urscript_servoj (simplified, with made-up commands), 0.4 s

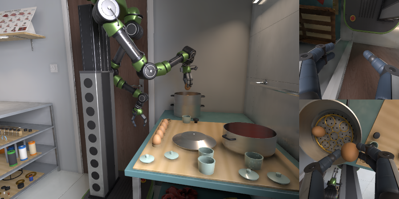R joints -42 31 85 34 -96 116, 490 212 1048, 12 1 -99, 39 -92 4, 33, tips 0 -25 145, 12 24 147, -12 26 147. L joints -2 -40 101 1 -92 2, 108 220 711, 15 0 -99, -99 0 -15, 64, tips 0 41 145, 12 -40 146, -12 -40 146. Torso joints 714. Base. Camera 506 -1052 1163, -23 96 -18, 97 23 -1
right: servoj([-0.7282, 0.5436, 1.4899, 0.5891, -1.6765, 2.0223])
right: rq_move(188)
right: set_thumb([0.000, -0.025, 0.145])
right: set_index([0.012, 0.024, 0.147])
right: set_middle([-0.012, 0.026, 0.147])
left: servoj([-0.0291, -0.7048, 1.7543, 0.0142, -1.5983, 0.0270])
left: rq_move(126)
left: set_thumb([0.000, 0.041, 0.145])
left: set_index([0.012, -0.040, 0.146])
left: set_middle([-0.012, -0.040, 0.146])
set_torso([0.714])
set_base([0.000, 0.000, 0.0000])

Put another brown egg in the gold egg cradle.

right: servoj([-0.7865, 0.7745, 0.9149, 0.5363, -1.2767, 1.9923])
right: rq_move(218)
right: set_thumb([0.000, -0.017, 0.143])
right: set_index([0.012, 0.017, 0.145])
right: set_middle([-0.012, 0.018, 0.145])
left: servoj([-0.0346, -0.7056, 1.7551, 0.0171, -1.5981, 0.0317])
left: rq_move(125)
